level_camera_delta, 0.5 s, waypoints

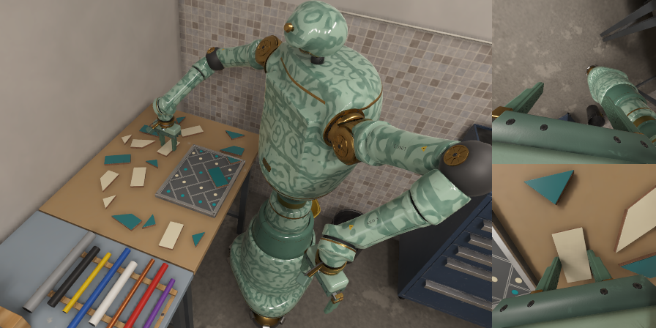R -259 990 1117, 0 100 0, -90 0 44, 49. L 251 811 400, 0 100 0, -38 0 92, 110. Base. Camera 1808, 6 69 72, 100 -8 0

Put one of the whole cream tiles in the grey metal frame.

R529464487500515500489 L500500500 B500500500
